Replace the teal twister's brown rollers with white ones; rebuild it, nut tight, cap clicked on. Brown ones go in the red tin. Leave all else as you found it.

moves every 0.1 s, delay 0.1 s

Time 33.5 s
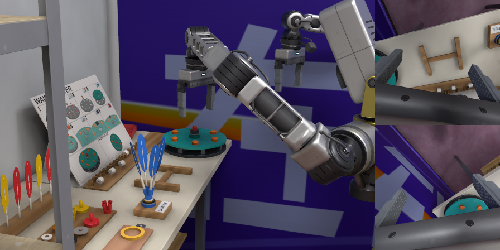C516 R582579630500600500432500427110e653537635 L506589585500600500432500427110e526548518

hold
R500498500 L500498500
R500493500e500493500 L500493500e500493500
R500487500e500486500 L500487500e500486500
R500481500e500481500 L500481500e500481500
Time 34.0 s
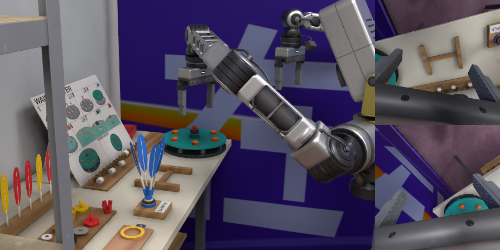C516 R582576630500600500432500427110e653534635 L506586586500600500432500427110e526545518

R500477500e500479500 L500477500e501479501
R500473500e499478499 L500474500e501478501
R500476500e500479499 L500476500e500479501
R500480500e500480500 L500479500e500480500
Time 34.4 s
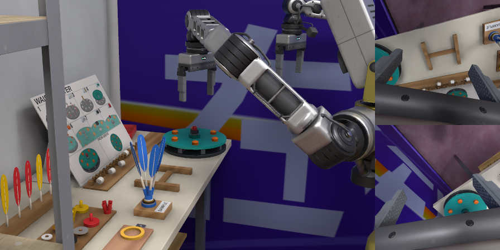C516 R582565630500600500432500427110e652525634 L506575585500600500432500427110e527536518

R500481500e500480500 L500481500e500480500
R500481500e500480501 L500482500e500480499
R500480500e500479500 L500480500e500479500
R500480500e500479500 L500479500e500479500
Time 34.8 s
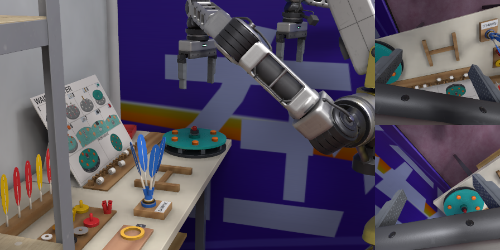C516 R582556630500600500432500427110e652516634 L506566585500600500432500427110e527527518

R500480500e500479500 L500480500e500480500
R500480500e500480500 L500480500e500480500
R500480500e500480500 L500481500e500480500
R500480500e500480500 L500480500e500480500
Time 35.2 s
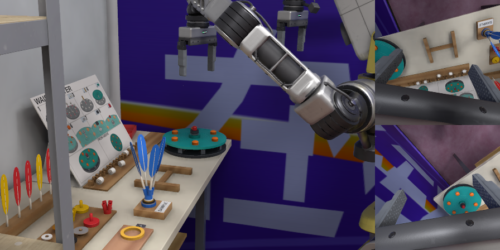C516 R582547630500600500432500427110e652507634 L506557585500600500432500427110e527518518

R500481500e500480501 L500481500e499480500
R500484500e501480501 L500484500e499481499
R500491500e501485501 L500490500e499486498
R500497500
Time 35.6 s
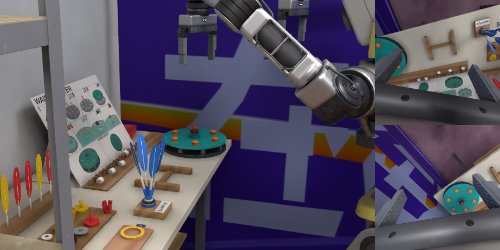C516 R582541630500600500432500427110e653499635 L506550585500600500432500427110e526510518

hold
hold
L500499500
hold
B500500501
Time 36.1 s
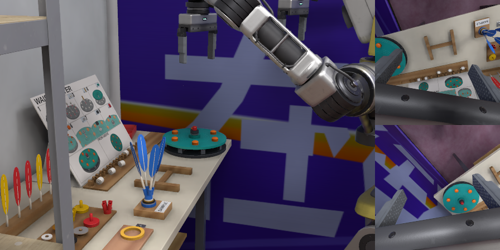C516 R582541630500600500432500427110e653499635 L506550585500600500432500427110e526510518

B501500508
B503500519
L499500499 B505500531
B507500542
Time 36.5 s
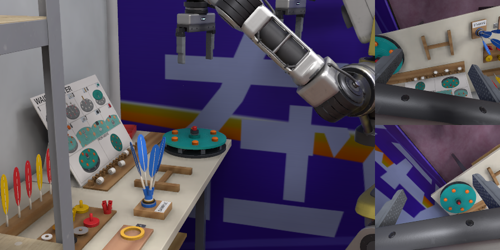C516 R576541629500600500436500423110e647499637 L503550580500600500436500423110e527510513

R499500500 B508500552
B509501561
R499500499 L500500499 B510501567
B512501572
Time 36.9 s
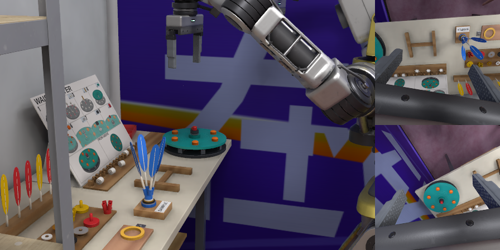C516 R558541620500600500450500413110e626499641 L495550559500600500450500413110e530510497

B512501575
B512501577
L500500499 B511501576
B511500574
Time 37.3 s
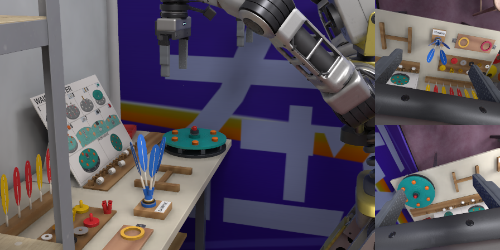C516 R538541604500600500472500404110e599499640 L490550530500600500472500404110e539510478

B511500569
B510501563
B509501555
B507500546
